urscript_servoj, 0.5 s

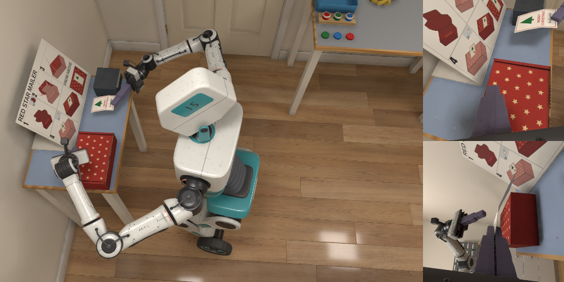R joints 66 70 -82 101 1 41 -15, 506 -145 935, 32 95 -4, -7 -2 -100, 0. L joints 86 47 -67 94 -83 71 -12, 569 121 968, 33 -55 -77, -85 -52 1, 0. Torso joints 245. Base. Camera -94 623 2422, 8 -42 -90, -97 -24 2
servoj([1.1441, 1.2182, -1.4387, 1.7564, 0.0245, 0.7108, -0.2580]) # right
rq_move(255) # right
servoj([1.5093, 0.8163, -1.1761, 1.6421, -1.4414, 1.2397, -0.2023]) # left
rq_move(255) # left
set_torso([0.245])
set_base([0.000, 0.000, 0.0000])

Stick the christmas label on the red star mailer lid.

servoj([1.1790, 1.0181, -1.4735, 1.9138, -0.0391, 0.3497, -0.1617]) # right
rq_move(254) # right
rq_move(254) # left
set_base([0.000, 0.000, -0.0001])
